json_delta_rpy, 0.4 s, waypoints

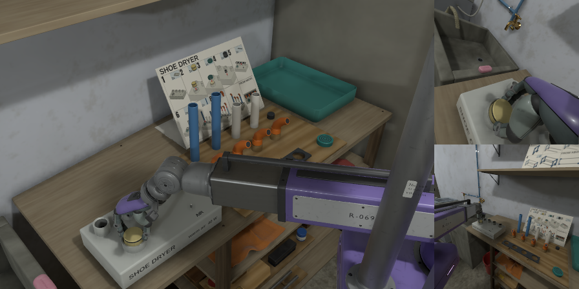R 72 714 108, -4 0 -100, 6 100 0, 42, tips 15 16 122, 24 74 123, 6 73 123, -8 29 64, -17 31 57. Base. Camera -578 339 918, 78 19 -60, 23 -97 0

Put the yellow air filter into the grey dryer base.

{"arm": {"position": {"x": 0.0, "y": 0.0, "z": 0.1}, "thumb": {"thumb_x": -0.2, "thumb_y": -0.8, "thumb_z": 0.0}, "index": {"index_x": -0.1, "index_y": 1.2, "index_z": 0.1}, "middle": {"middle_x": 0.0, "middle_y": 1.0, "middle_z": 0.0}, "ring": {"ring_x": -0.5, "ring_y": -0.5, "ring_z": 0.0}, "little": {"little_x": 0.6, "little_y": 0.0, "little_z": 0.6}}, "base": {"forward": 0.1, "left": -0.1, "turn_left": 0.0}}
